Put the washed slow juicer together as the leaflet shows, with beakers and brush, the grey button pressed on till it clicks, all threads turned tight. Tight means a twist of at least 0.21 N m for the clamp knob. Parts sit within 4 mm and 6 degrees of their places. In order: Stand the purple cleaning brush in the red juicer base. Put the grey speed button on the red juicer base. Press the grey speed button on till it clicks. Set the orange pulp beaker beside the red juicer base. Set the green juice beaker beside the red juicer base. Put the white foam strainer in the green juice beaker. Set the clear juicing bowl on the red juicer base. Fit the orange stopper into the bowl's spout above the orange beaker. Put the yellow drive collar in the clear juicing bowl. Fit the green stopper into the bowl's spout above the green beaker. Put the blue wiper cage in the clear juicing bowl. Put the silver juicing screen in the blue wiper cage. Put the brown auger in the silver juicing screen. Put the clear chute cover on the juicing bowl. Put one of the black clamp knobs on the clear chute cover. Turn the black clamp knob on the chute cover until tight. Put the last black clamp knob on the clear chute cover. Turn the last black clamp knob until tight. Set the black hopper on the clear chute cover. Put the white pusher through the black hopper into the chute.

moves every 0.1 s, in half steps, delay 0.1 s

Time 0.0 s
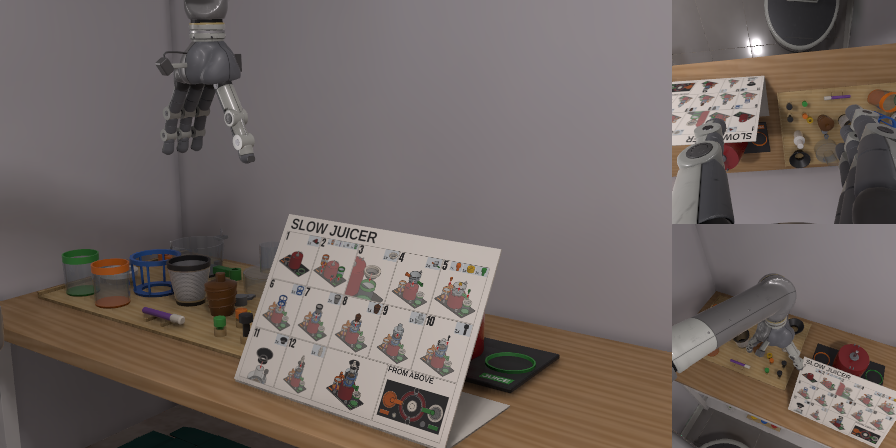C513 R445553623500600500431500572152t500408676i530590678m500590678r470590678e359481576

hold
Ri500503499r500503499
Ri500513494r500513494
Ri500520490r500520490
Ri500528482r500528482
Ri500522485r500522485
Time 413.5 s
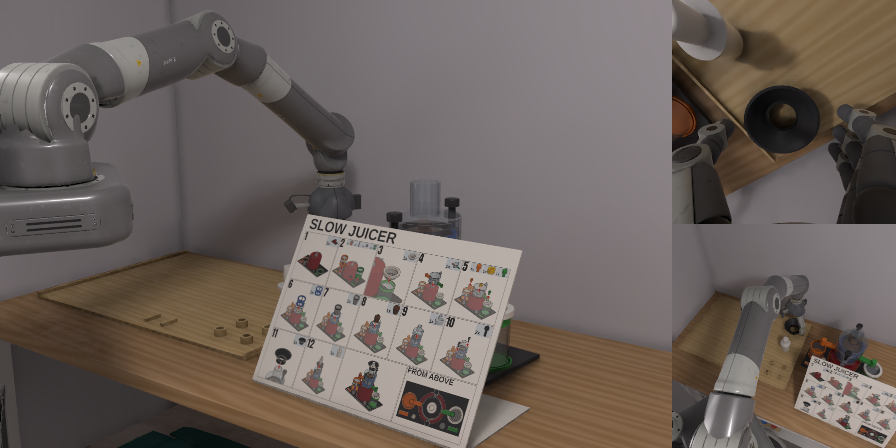C513 R496632708500600499477501597135t500420676i530579678m500579678r470579678e440513644

R500544498
R498538498e503530505
R500524500e501522504
R500510500502500500500e500508502
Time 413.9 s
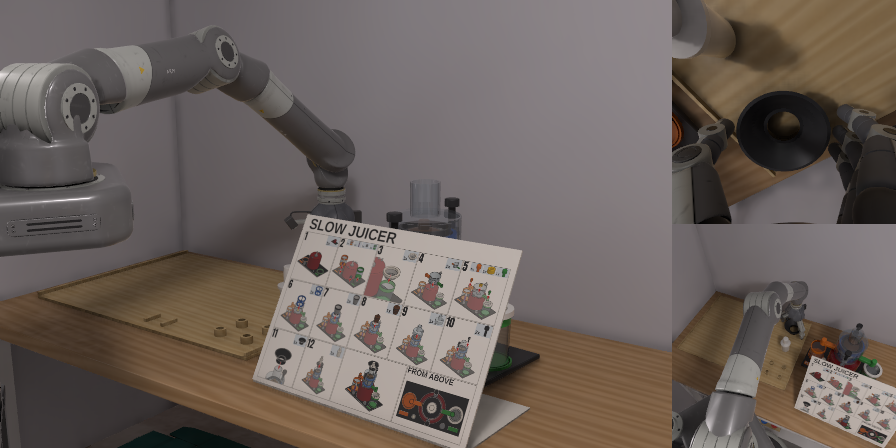C513 R496640708500600499477501597135t500420676i530579678m500579678r470579678e441519645

hold
hold
hold
Rt500505500i500496500m500495500r500496500
Rt500513500i500488500m500487500r500488500
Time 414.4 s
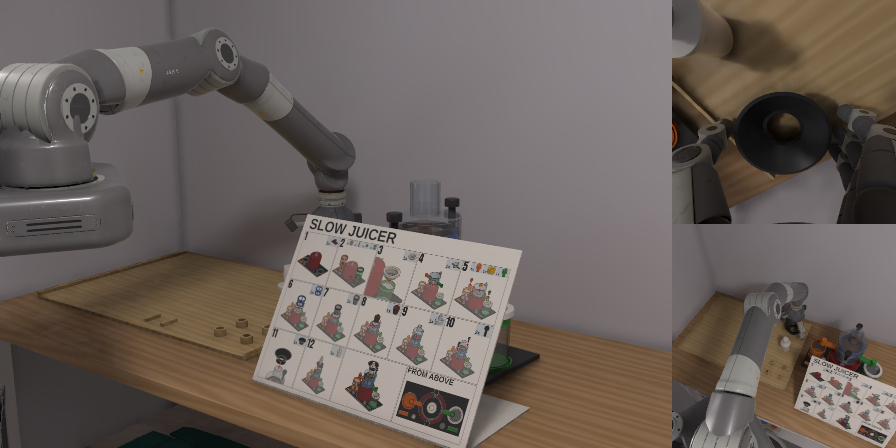C513 R496640708500600500477500597134t500420676i530578678m500578678r470578678e441519645

Rt500512500m500487500r500488500
Ri500488500m500487500r500488500
Rt500505500i500488500m500487500r500488500
Rt500504500i500488500m500487500r500488500
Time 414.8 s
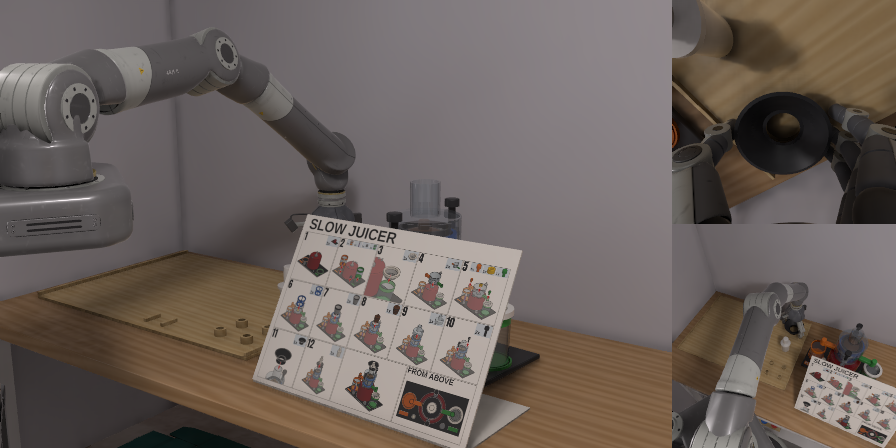C513 R496640708500600500477500597106t500432676i530563678m500561678r470563678e441519645

Rt500506500i500488500m500487500r500488500
Rt500508500i500488500m500487500r500488500
Rt500496500i500488500m500501500r500488500
Rt500502500i500499500m500498500r500499500
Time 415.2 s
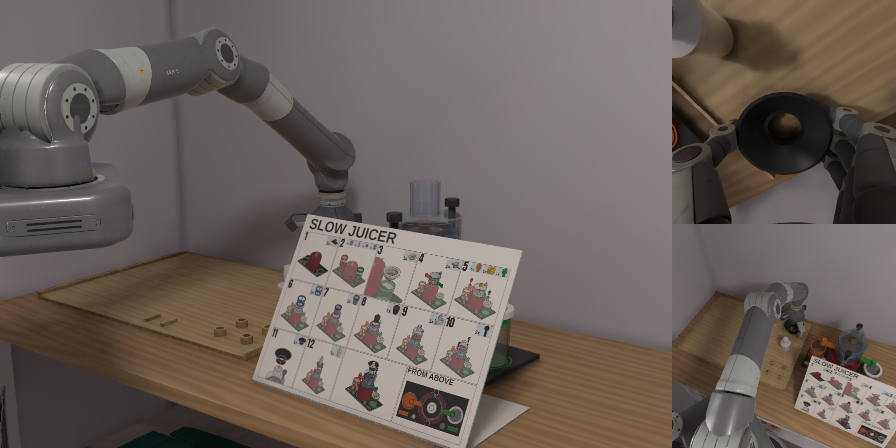C513 R496640708500600500477500597098t500433676i530549678m500555678r470549678e441519645

Rt500512501i500499500m500493501r500499500
R500500500t500522500i500497499m500489500r500497499
Rt500523500i500494499m500486500r500494499
Rt500524499i500489499m500480499r500489499
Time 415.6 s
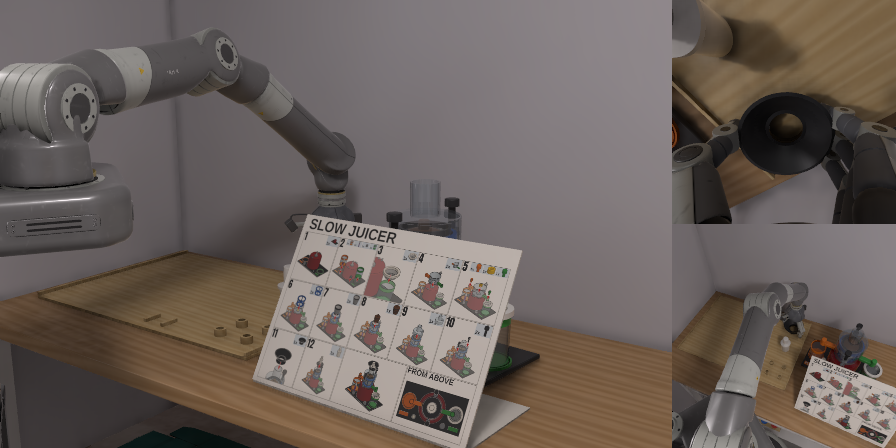C513 R496640708500600500477500597095t500438676i530547677m500557677r470548677e441519645

Rt500522499m500479499r500489499
Rm500479499
hold
R500498498
R500488500
R500474500
R499450494
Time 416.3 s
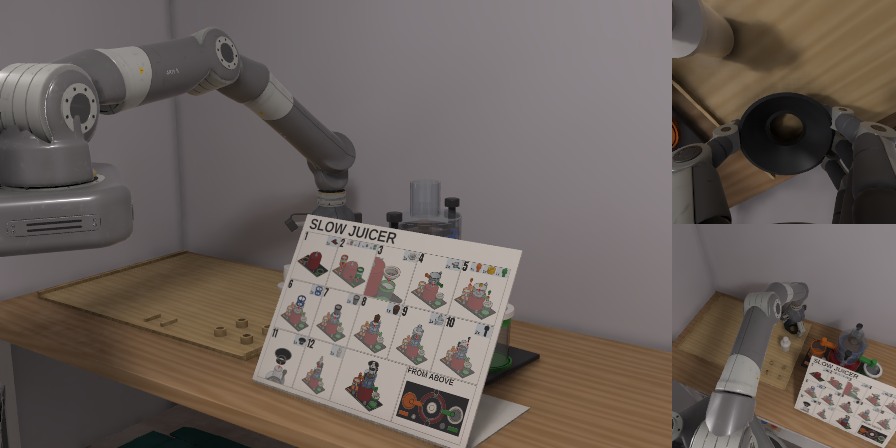C513 R496639708500600500477500597094t500438675i530546677m500555677r470546677e441516645

R499426484
R497408465
R496400442
R498402424
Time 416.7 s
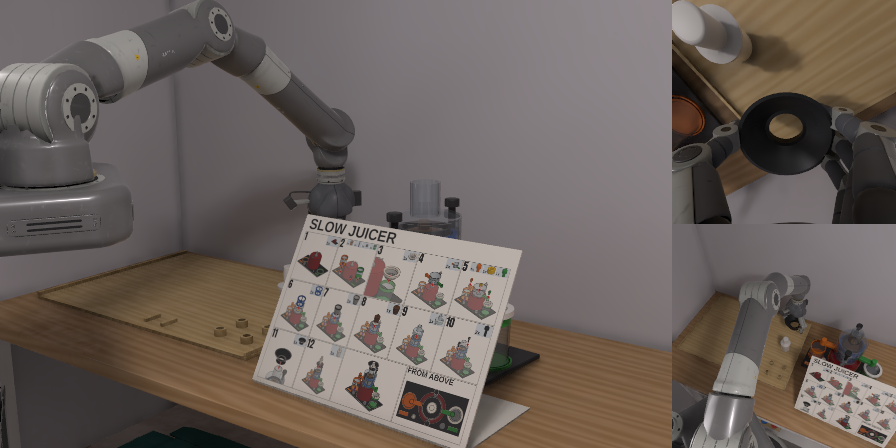C513 R495619701500600501477499597094t500438675i530546677m500555677r470546677e438496640

R502406413e481394457
R510412408
R514416407
R523420405
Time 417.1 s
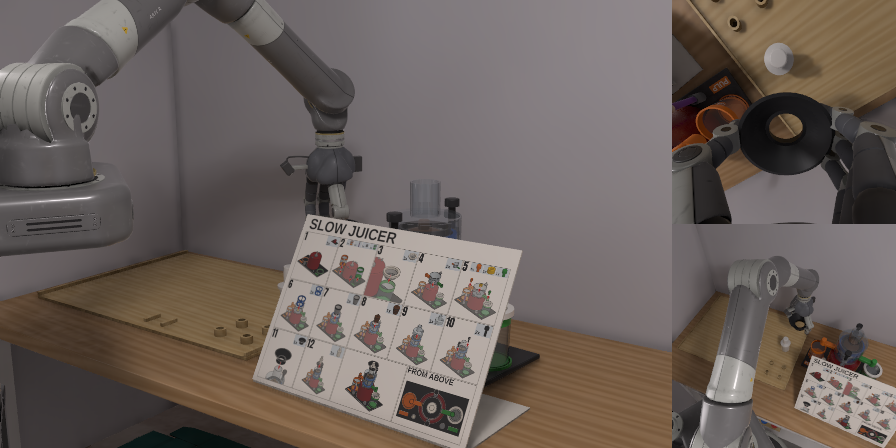C513 R496602684501600501477499597094t500438675i530546677m500555677r470546677e434473629

R530418406
R538418408
R545418414
R553420417e502466453
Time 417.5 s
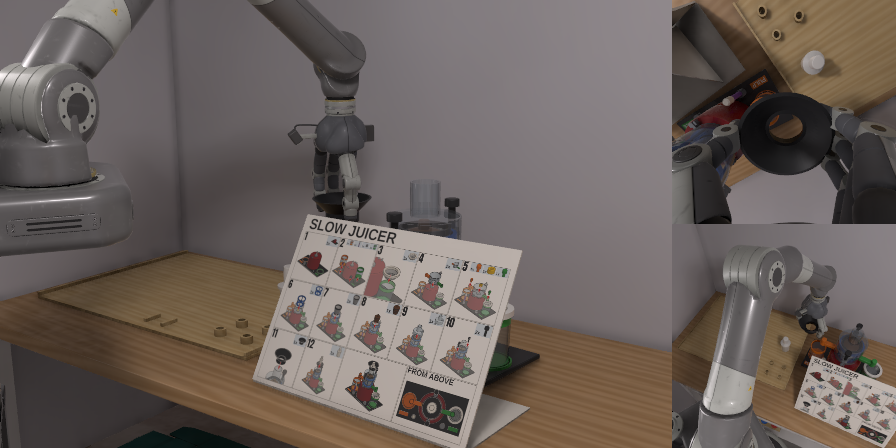C513 R503584664500600501477499597094t500438675i530546677m500555677r470546677e435460615

R560420421
R567420426
R572420432
R575430436
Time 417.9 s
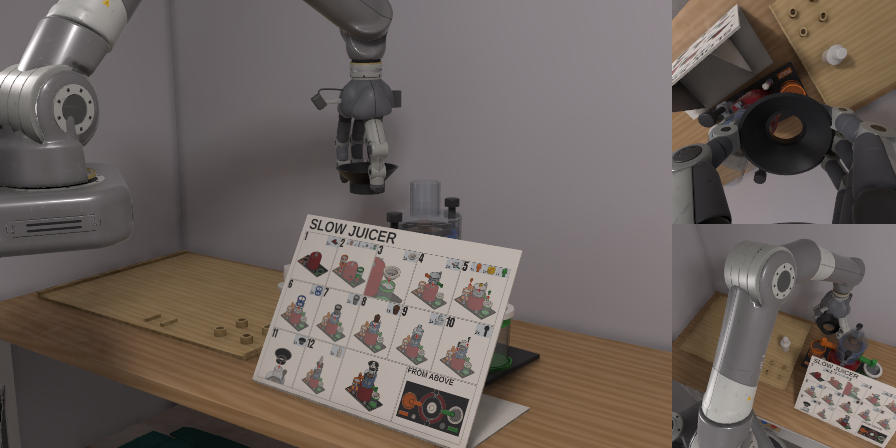C513 R516566647500600501477499597094t500438675i530546677m500555677r470546677e437455605

R575440445
R569460456
R561482466
R542506478
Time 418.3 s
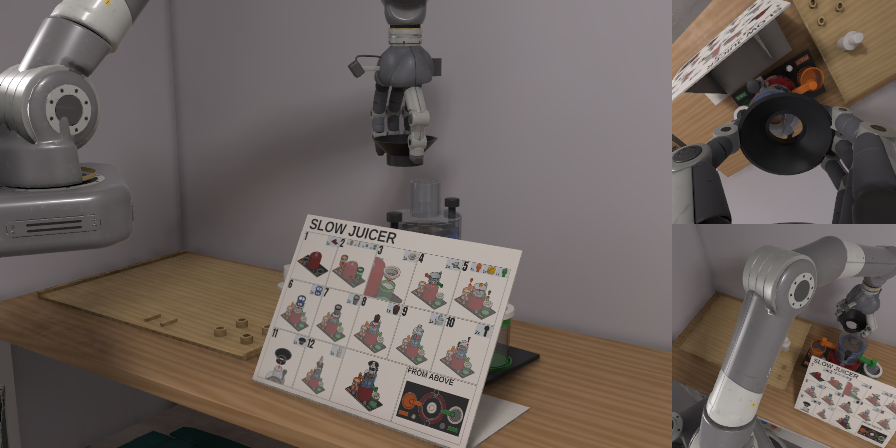C513 R532555636500600500477500597094t500438675i530546677m500555677r470546677e445457602

R525520487
R510528494
R502526498
R500516500
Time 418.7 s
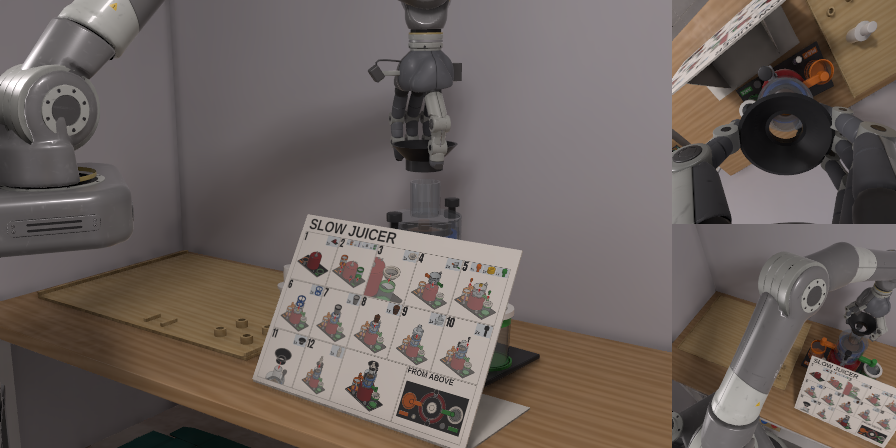C513 R537560633500600500477500597094t500438675i530546677m500555677r470546677e449460602

R500506500
hold
hold
hold
R500502502
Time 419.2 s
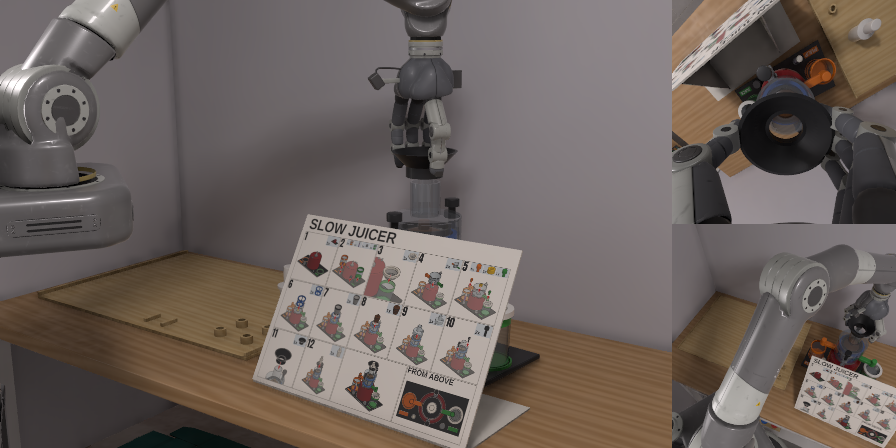C513 R537561633500600500477500597094t500438675i530546677m500555677r470546677e449460602

R500506502
R502508502
R502508500
R500508500
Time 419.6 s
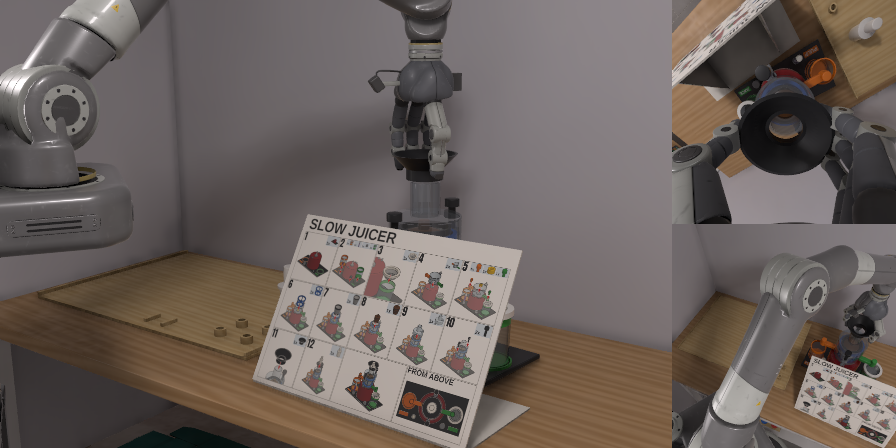C513 R537563634500600500477500597094t500438675i530546677m500555677r470546677e449461603

R498510500
R500510500
R500508500
R500508500e500506510
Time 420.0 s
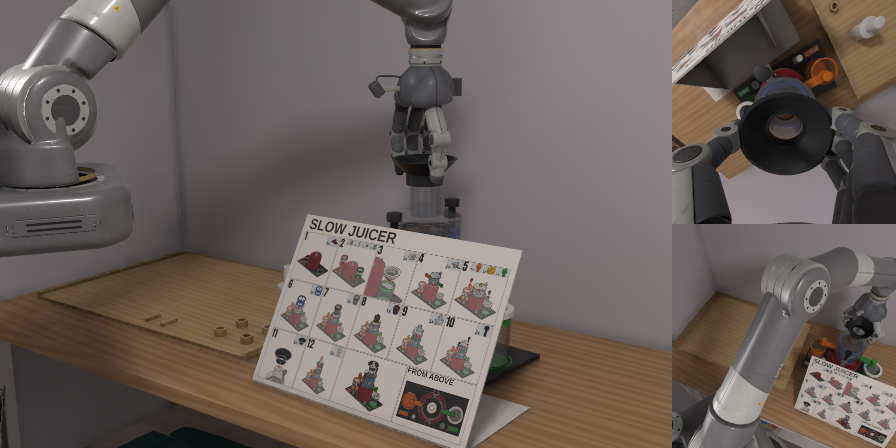C513 R537565634500600500477500597094t500438675i530546677m500555677r470546677e450462603

R500508500e500506510
R500510500e503504505
R500510498
R498508498
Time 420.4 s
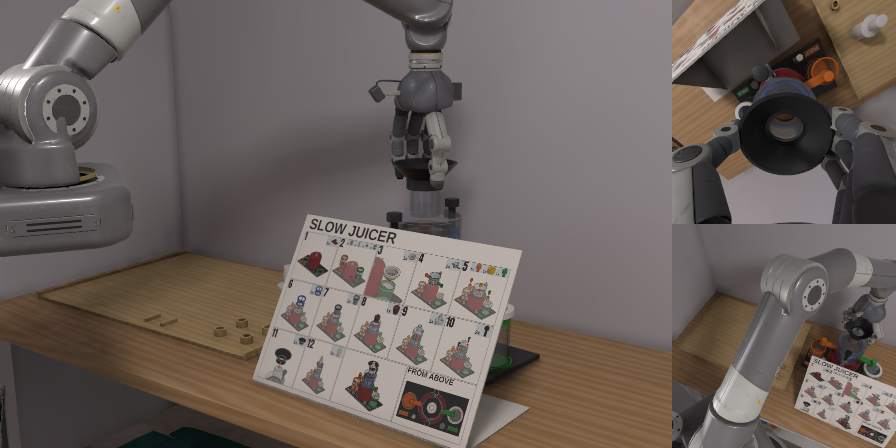C513 R537567634500600500477500597094t500438675i530546677m500555677r470546677e450462604

hold
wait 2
Rt500517500i500495500m500481500r500496500
Rt500509502i500502501m500489502r500503503
Rt500494505i500527504m500506505r500528504
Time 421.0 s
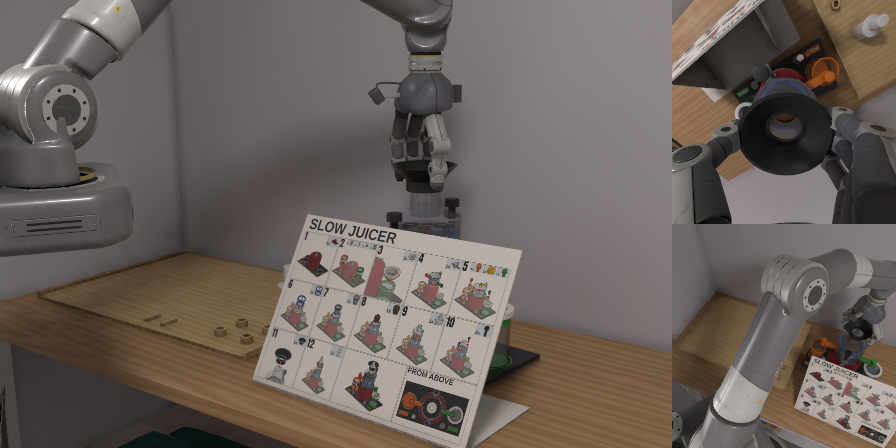C513 R537567634500600500477500597094t500437675i530546678m500555677r470547677e450462604

Rt500477502i500563490m500518504r500552496
Rt500475500i500566482m500531499r500567480
Rt500479498i500545482r500543483
Rt500490499i500524485m500517497r500521488
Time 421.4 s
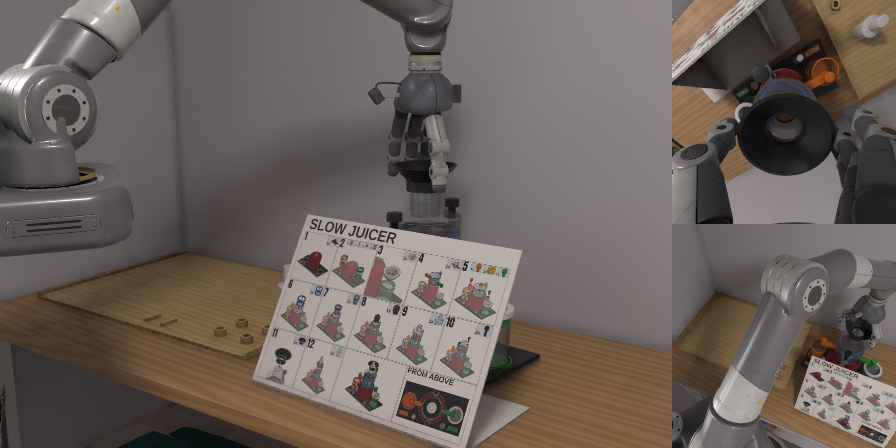C513 R537568634500600500477500597147t500413677i530612666m500584680r470612667e450462604

Rt500496499i500512491r500512490
Rt500496499r500510492
R500498500t500501499m500496500
R498488500t500510499m500488500
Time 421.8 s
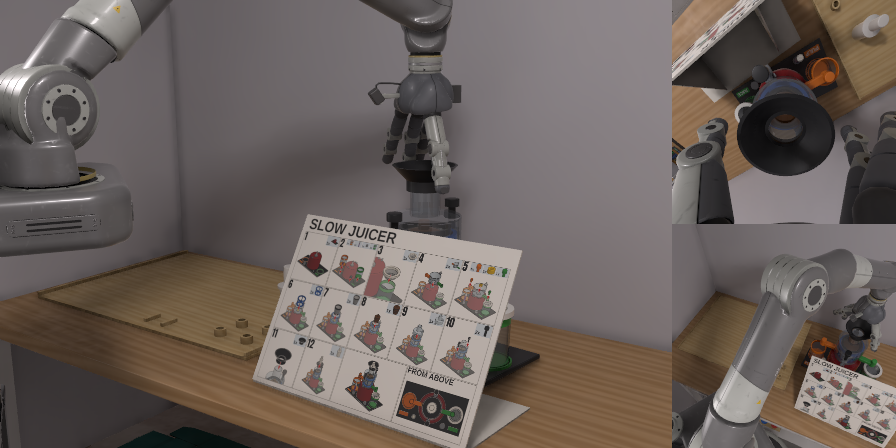C513 R537567634500600500477500597152t500409677i530624658m500590678r470624657e450462604

R494474499
R482454500t500510499m500490499
R463440502t500508499m500490499
R431442506t500507500m500489500
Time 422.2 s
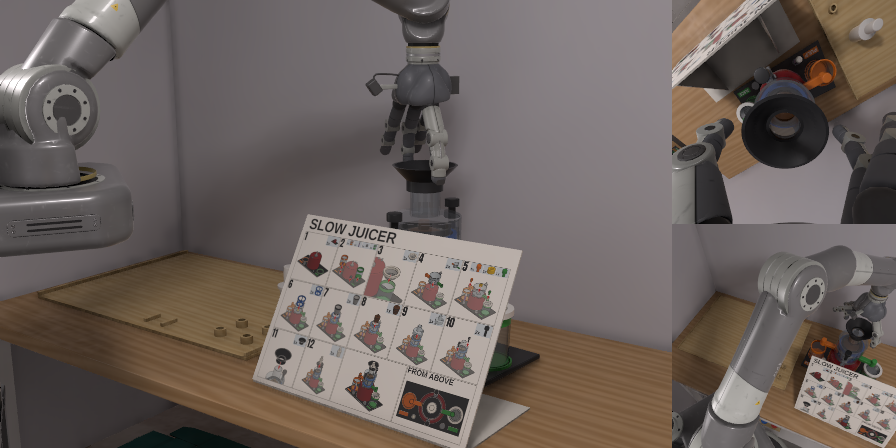C513 R534560634500600500477500597132t500421676i530624657m500577678r470625657e445457602

R403458512t500506500m500488500
R387480523t500507500m500488500
R380498534t500507500m500488500
R383514548t500508499m500488500
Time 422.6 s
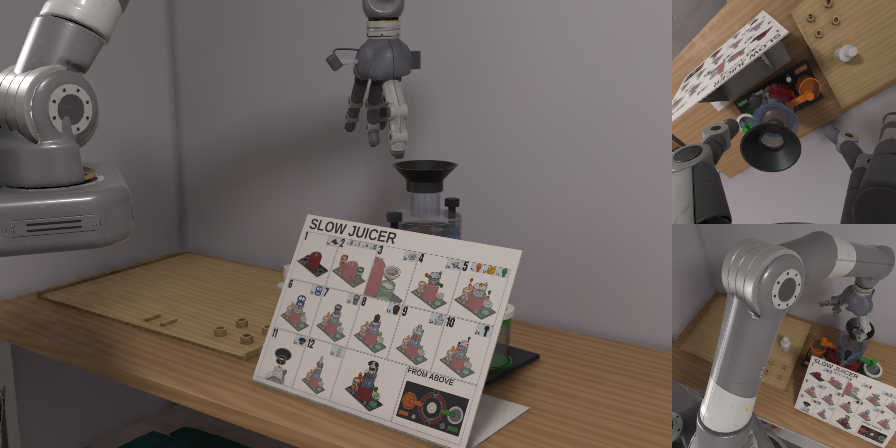C513 R513553638501600501477500597110t500428676i530624657m500562678r470625657e428446596

R393524561t500508499m500488500e449486507
R404536573t500508499m500488500
R415548582t500509500m500488500
R430562585t500509500m500488500
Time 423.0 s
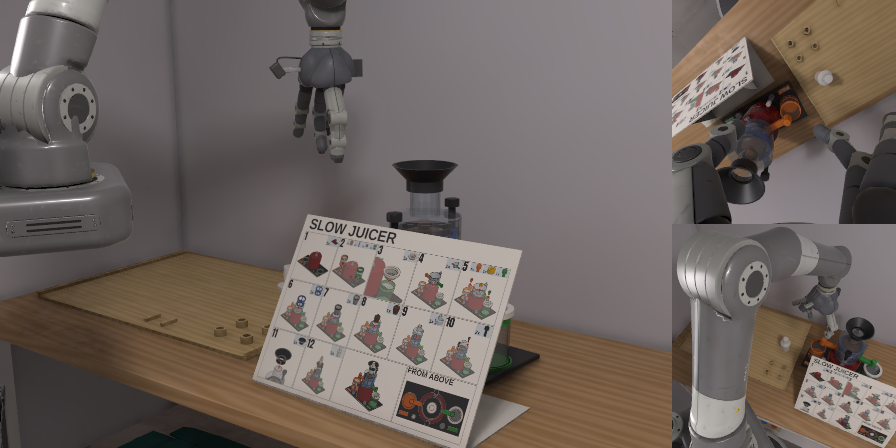C513 R487561654500600500477500597085t500438676i530624657m500546678r470625657e419445600

R443572586t500510500m500488500
R454584582t500510500m500495500
R466594574t500510500m500495500e507550573
R475606560t500512500m500497500
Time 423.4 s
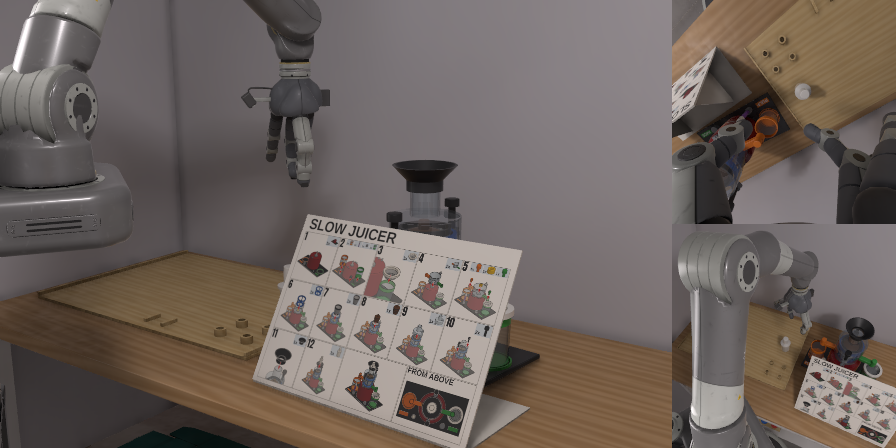C513 R478576670500600499477501597066t500447676i530624657m500537678r470625657e420454615

R483612550t500512500
R491610533t500512500m500498500
R497600522t500502500m500495499
R500580510t500506499i500495504m500486497r500497503
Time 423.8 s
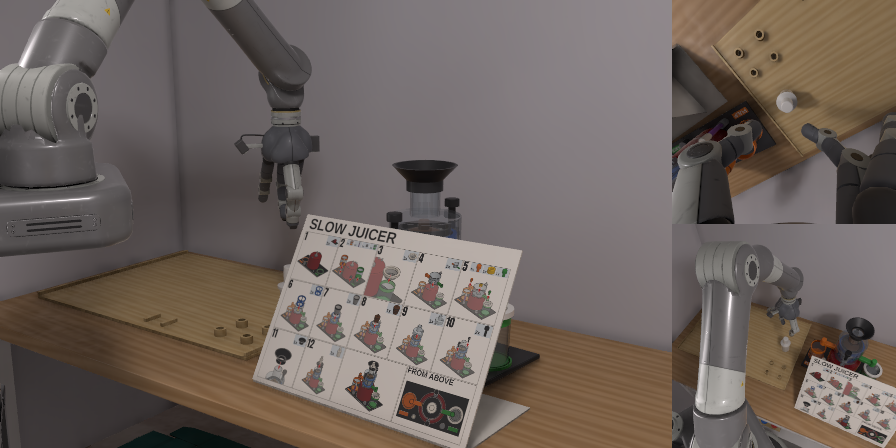C513 R474600680500600499477501597050t500460676i530624657m500534678r470625657e424467628

R501558504t500502500i500501500m500498500r500499500
R502540500t500509498i500497502m500492498r500498502e507522516
R500530498t500502500i500503498m500508501r500502498
R500518498
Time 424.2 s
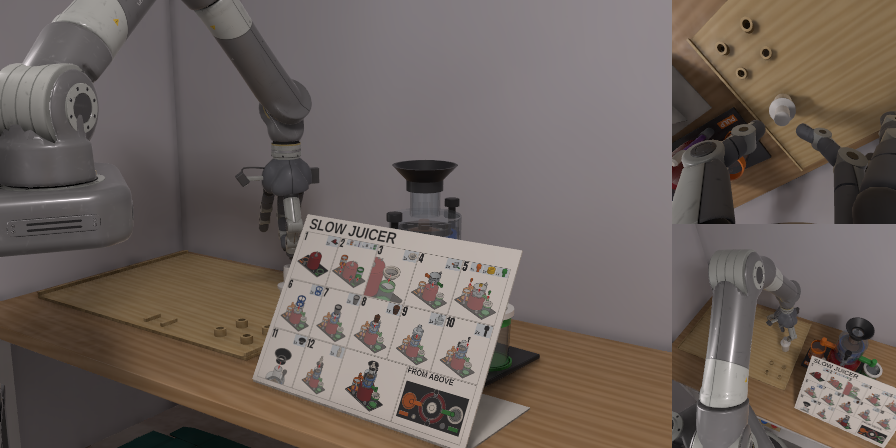C513 R474612681500600500477500597038t500465675i530622659m500526676r470623658e426473632

Rt500499501
Rm500503501r500502498
hold
R500500500
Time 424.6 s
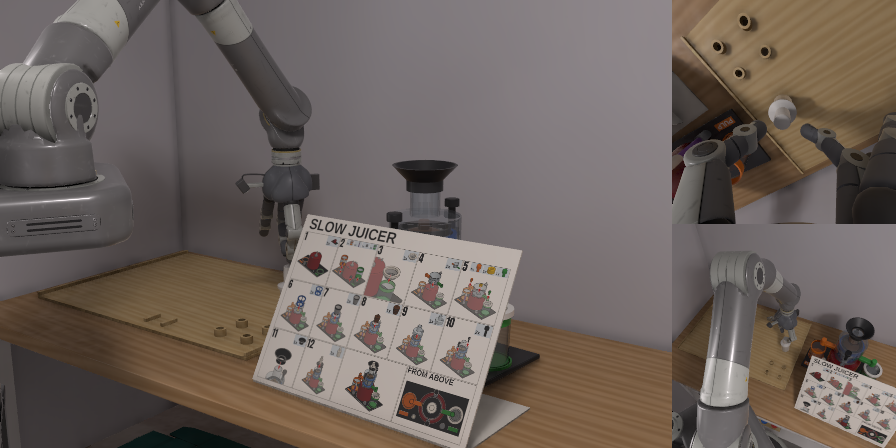C513 R474614681500600500477500597046t500464676i530625657m500533678r470622659e427473632

hold
hold
hold
R500510498
R502520498
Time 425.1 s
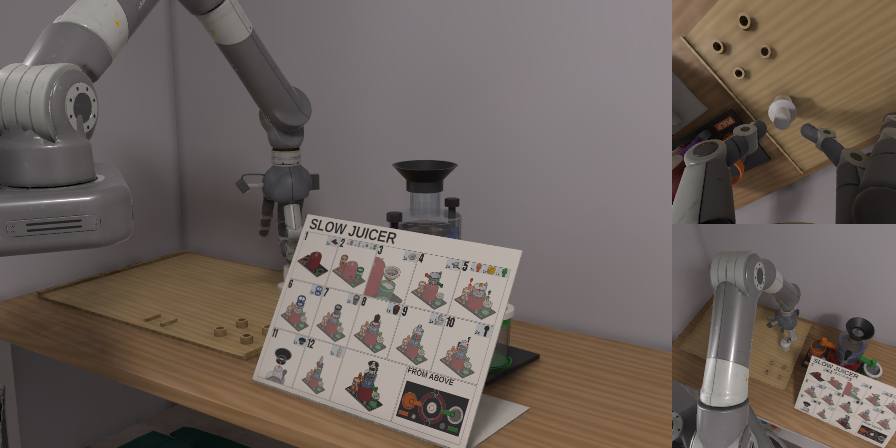C513 R474615681500600500477500597045t500464676i530625657m500533678r470622659e427473632

R502532498
R502538498
R500532498
R500520498
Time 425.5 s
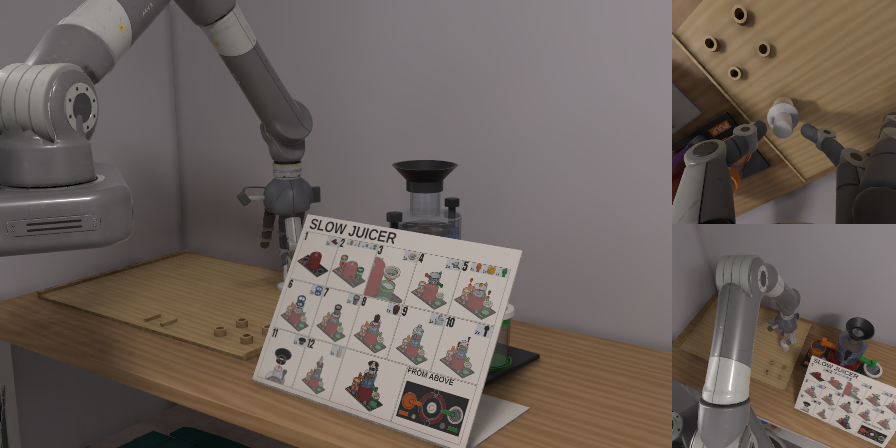C513 R474623681500600500477500597045t500464676i530625657m500533678r470622659e429478635

R500508500
R500502500
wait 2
Rt500508500m500492500
Rt500512500m500488500
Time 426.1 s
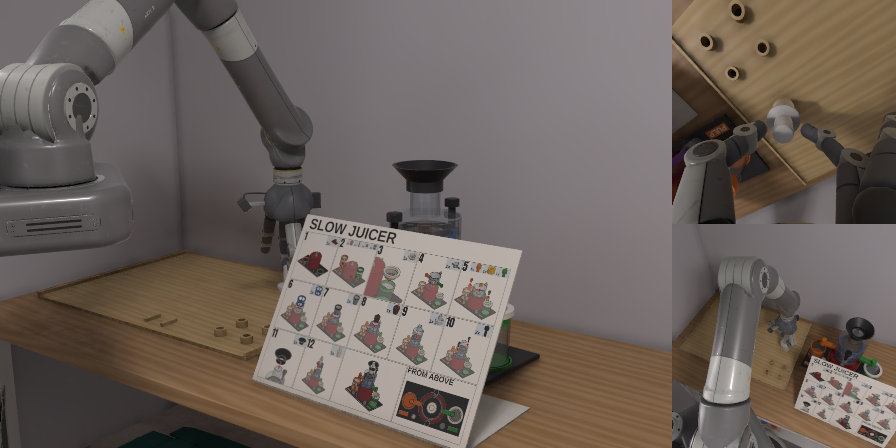C513 R474623681500600500477500597045t500464676i530625657m500533678r470622659e430479635

Rt500512500m500488500
Rt500512500m500489500
Rt500504499i500499501m500493498r500502498
Rt500509496i500496503m500483493r500499501
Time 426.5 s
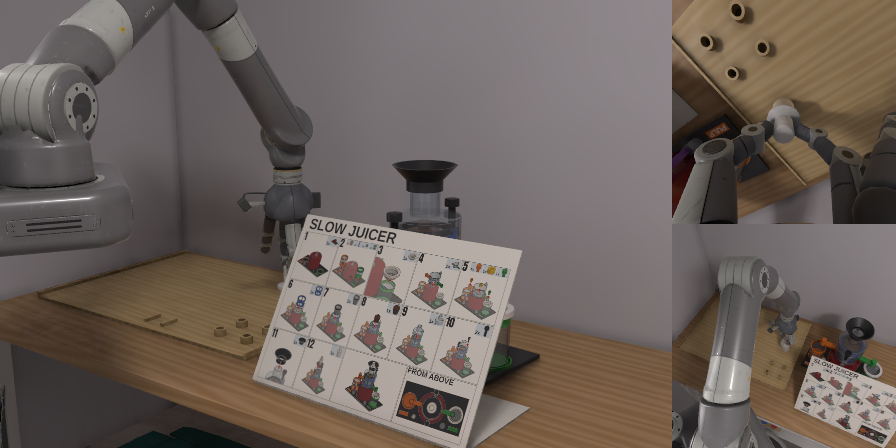C513 R474623681500600500477500597023t500476676i530625657m500522679r470622659e430478635

Rt500516493i500492506m500473487r500495504
Rt500518492i500493506m500473487r500492506
Rt500519493i500492506m500472488r500491507
Ri500492506r500492506
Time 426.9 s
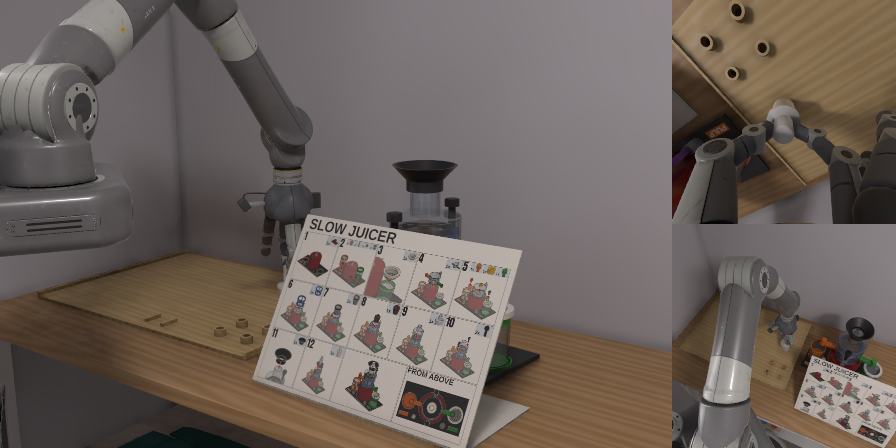C513 R474623681500600500477500597021t500476675i530618663m500520677r470616664e430479635

Ri500492506r500492505
Ri500492505r500494504
Ri500492505r500495503
R500494500r500494503
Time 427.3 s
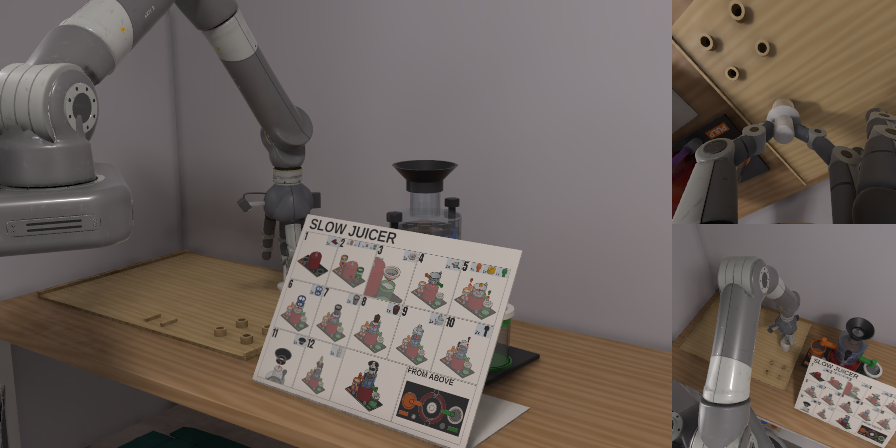C513 R474623681500600500477500597020t500477675i530606671m500521677r470607671e430479635

R500482500i500493504r500495503
R500460500r500496502
R500434498r500496502
R506410493i500497501
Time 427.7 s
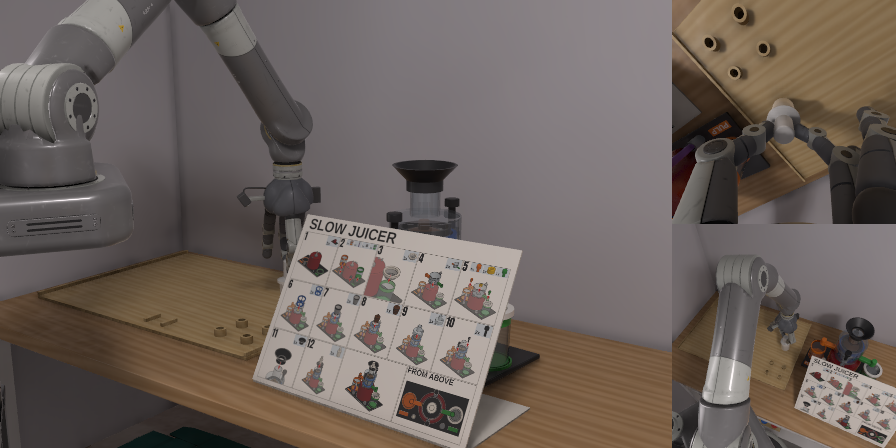C513 R474617681500600500477500597020t500477675i530600674m500521677r470602674e428473632

R512390490e475442462
R519380486i500498501r500497501e477442456
R527378479i500497501r500497501e484446450
R537382471e493452449
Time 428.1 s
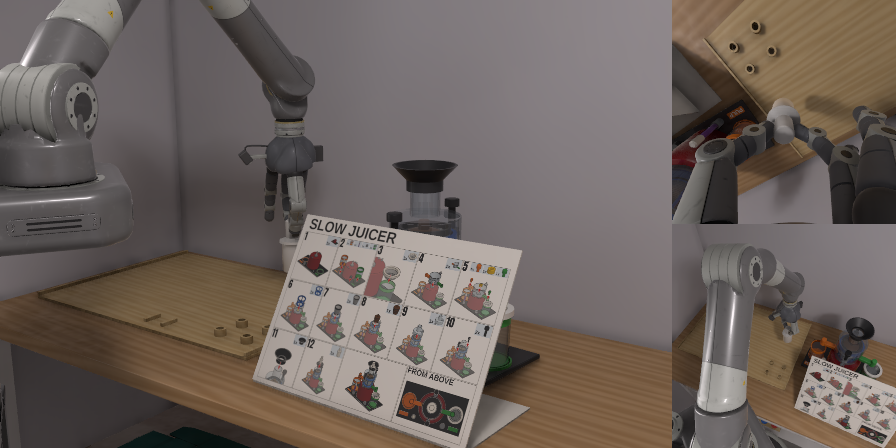C513 R477593678500600501477499597020t500477675i530598675m500521677r470598675e423460621

R546384467i500497501r500498501e498458451
R553390462e504466454
R561396456e507474457
R566402451e513478460
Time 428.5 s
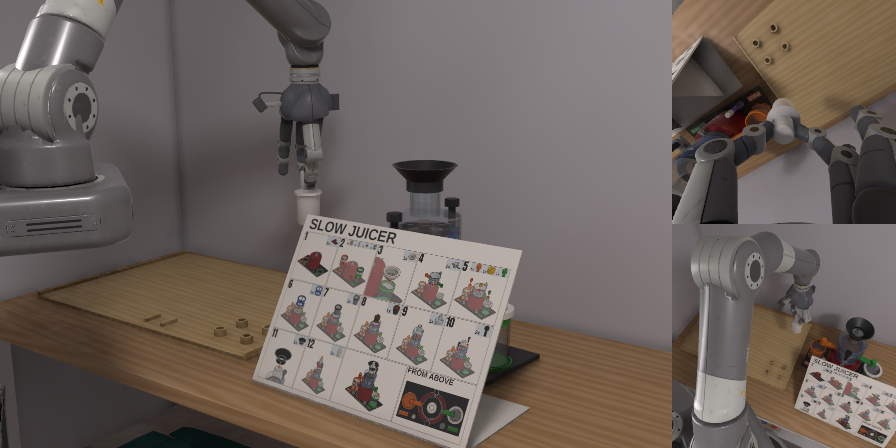C513 R487568671500600501477499597020t500477675i530595676m500521677r470595676e423452610

R571408448500500502500e518484465
R577412445
R582418442
R582426440
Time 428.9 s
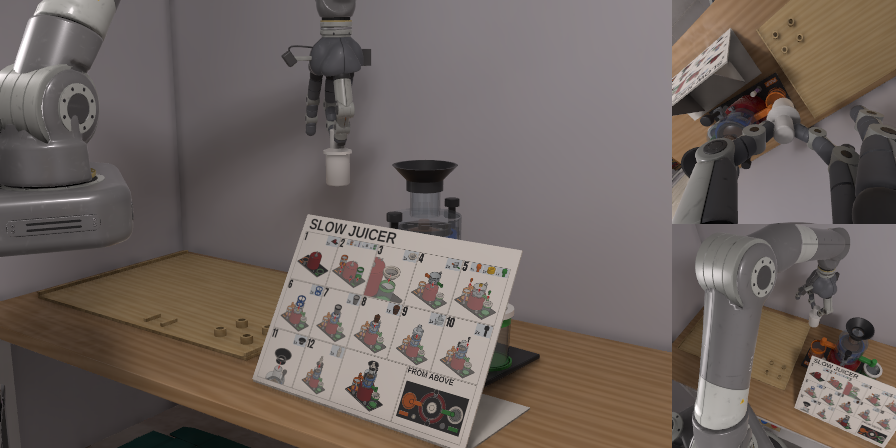C513 R503548659499600501477499597020t500477675i530595676m500521677r470595676e428449603

R585432437
R585436437
R585444438
R578460443
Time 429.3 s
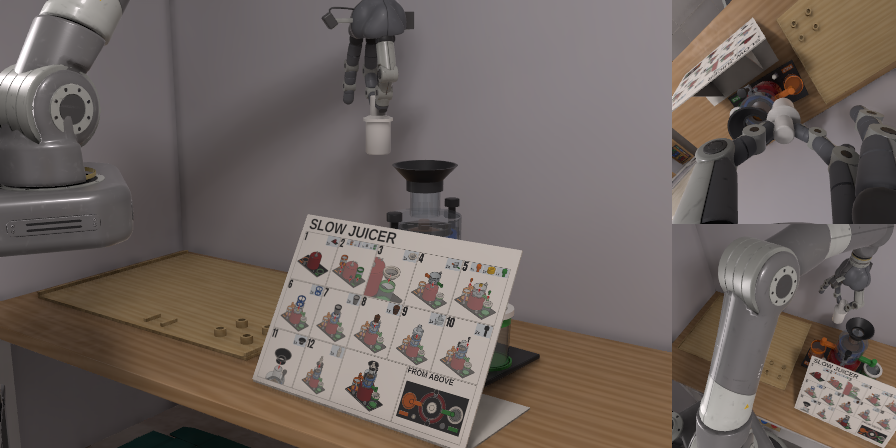C513 R524531644499600501477499597020t500477675i530595676m500521677r470595676e437451599

R568480449
R551506462
R534534477e521516507
R519550488e510512510
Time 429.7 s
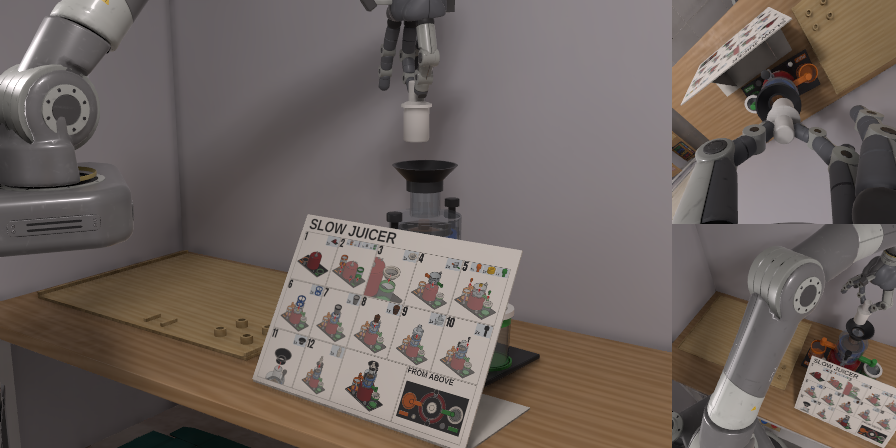C513 R536531635499600501477499597020t500477675i530595676m500521677r470595676e445455599

R505554497
R500546500
R498534500
R498522500
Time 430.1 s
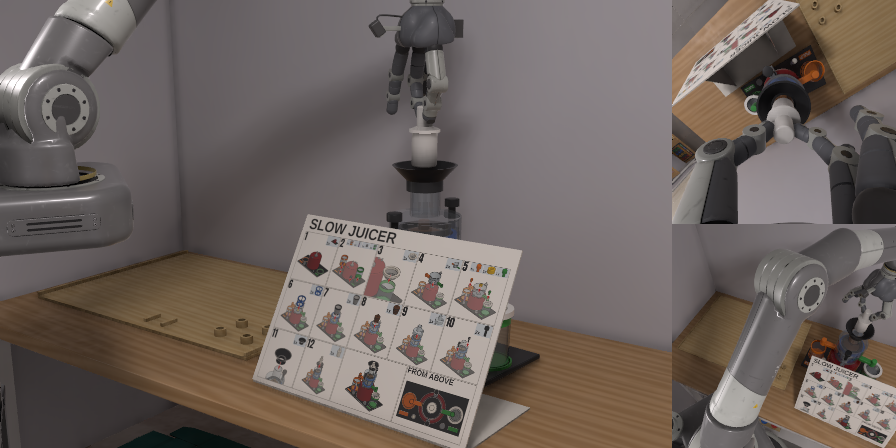C513 R537541634499600501477499597020t500477675i530595676m500521677r470595676e446457600

R500510500
R500502500
hold
hold
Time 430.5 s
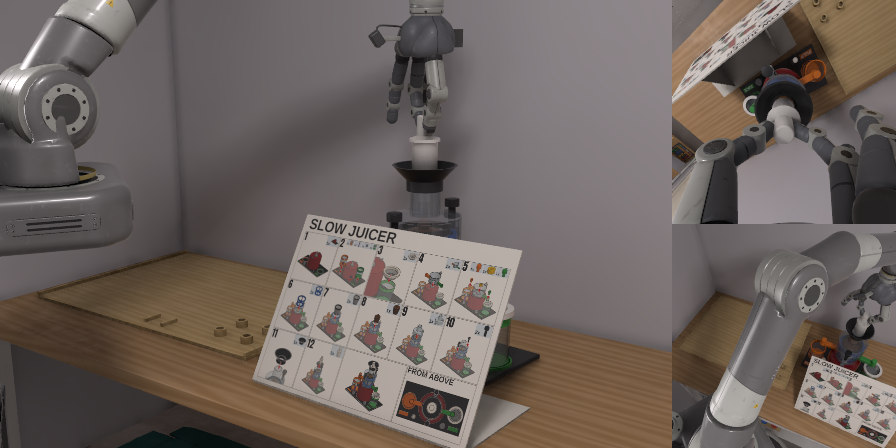C513 R537544634499600501477499597020t500477675i530595676m500521677r470595676e446457600

R500500500
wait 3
R500504500502500500500
R502510500
R502516500
R500520500
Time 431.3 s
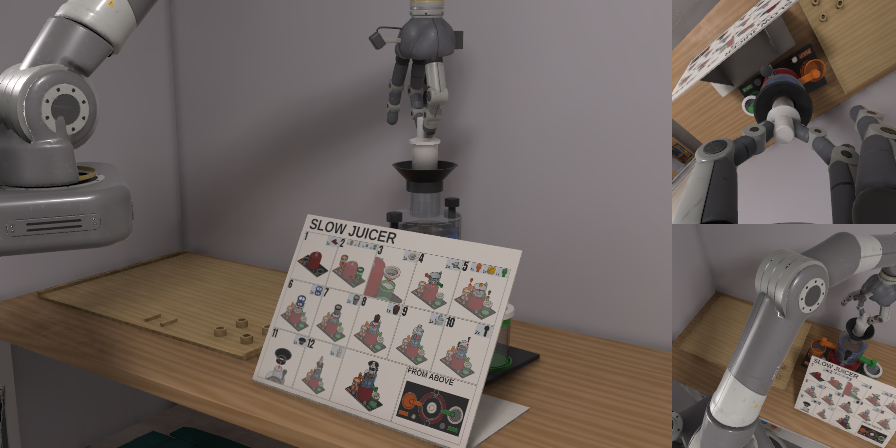C513 R537545635499600501477498597020t500477675i530595676m500521677r470595676e447458600

R500528500
R500534500
R500540500
R500540500
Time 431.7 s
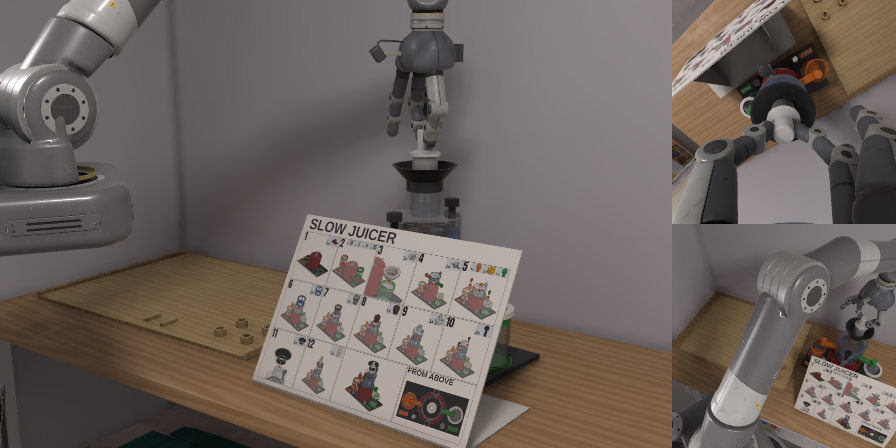C513 R537552635499600501477498597020t500477675i530595676m500521677r470595676e448459601

R500536498
R498530500
R498522500
R500514500500500500500
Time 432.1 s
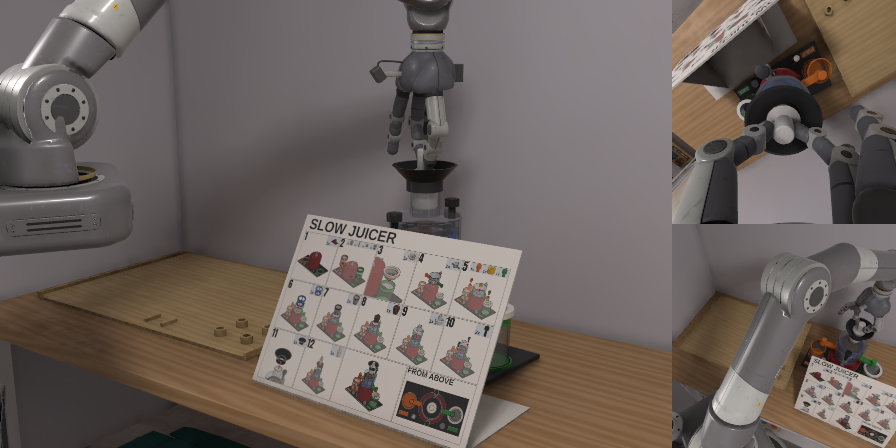C513 R537560635499600501477498597020t500477675i530595676m500521677r470595676e449460602

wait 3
Rt500509497m500485495
Rt500499500m500499500
Rt500498500m500501500
Rt500497500m500502500
Rt500497500m500503500
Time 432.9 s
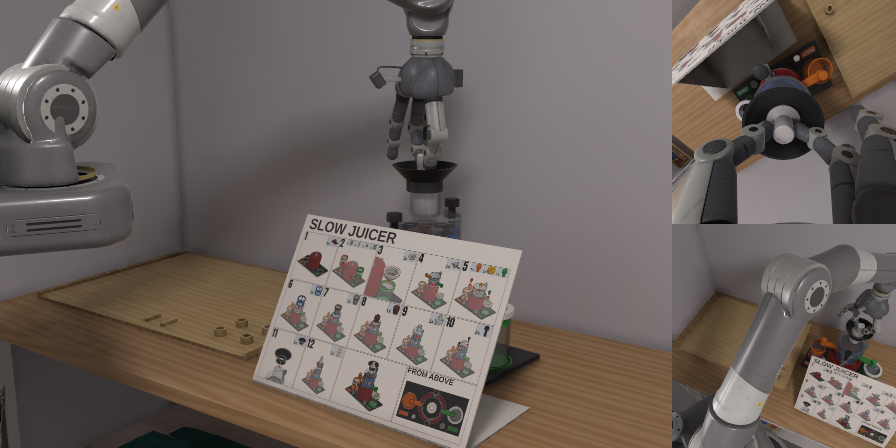C513 R537561635499600501477498597024t500474675i530595676m500522678r470595676e450461602

Rt500493500i500509496m500507500r500508496
Ri500519490m500507500r500517491
Ri500523486r500517490
Ri500518487r500516489
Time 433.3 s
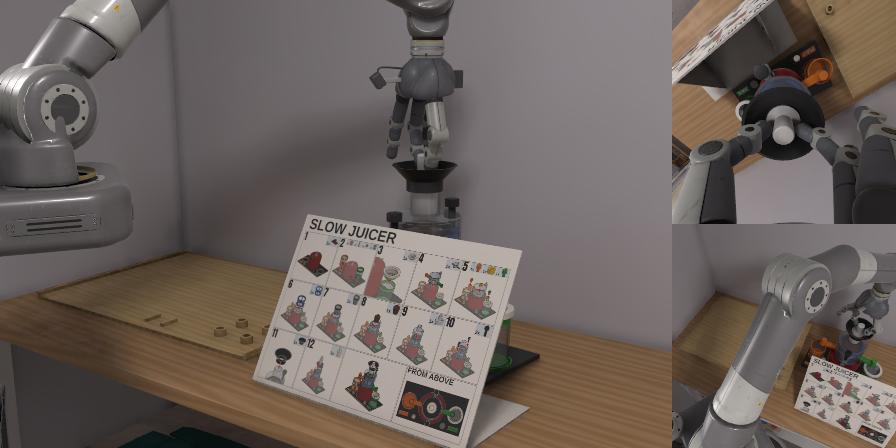C513 R537561635499600501477498597038t500468675i530611668m500529678r470609669e450461602

Rr500513490
Ri500507494r500512491
Ri500505496
hold
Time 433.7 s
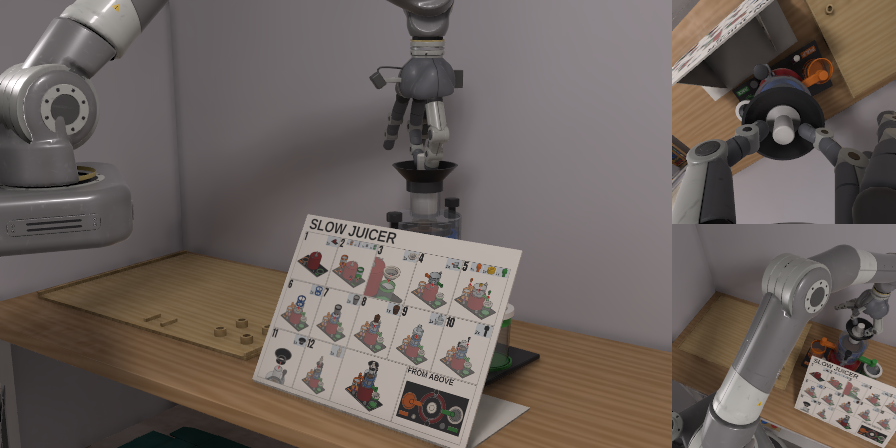C513 R537561635499600501477498597039t500467675i530622659m500530678r470622659e450461602

Rr500501499
hold
R500494500
R500482498
R498464500
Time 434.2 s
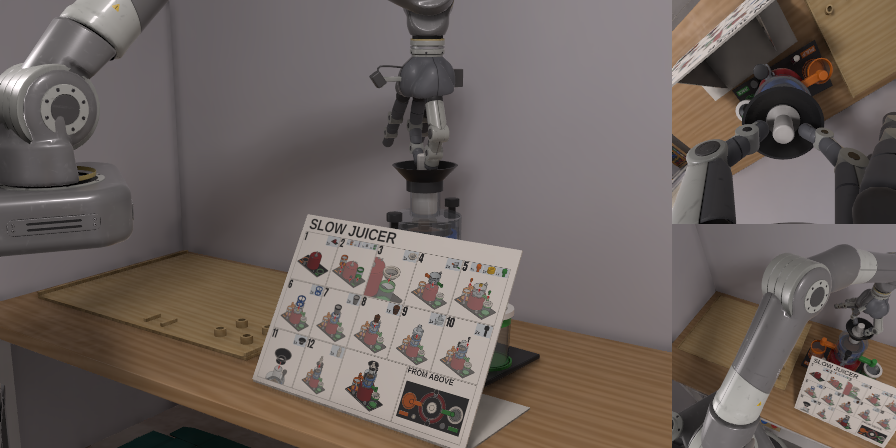C513 R537558635499600501477498597039t500467675i530624657m500530678r470624657e449460602

R496444499e484488497
R483442504
R463454512
R437472517
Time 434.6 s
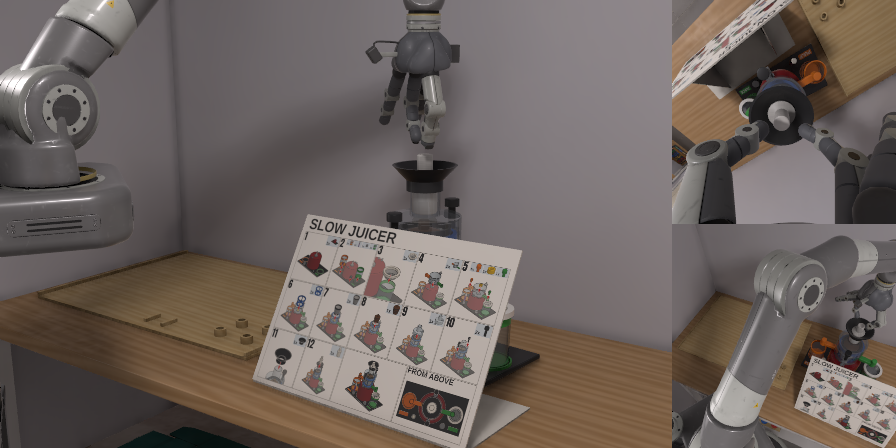C513 R533548636499600502477498597039t500467675i530624657m500530678r470624657e444456600

R409486525
R389494531498500500500
R380498534
R385500532
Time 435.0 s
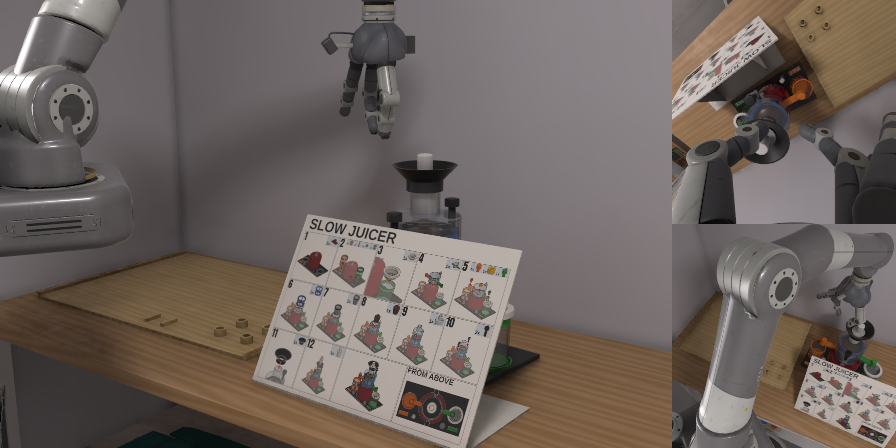C513 R510546642500600501477499597039t500467675i530624657m500530678r470624657e428446596

R396498529
R411498524
R428500519498500500500
R450500516
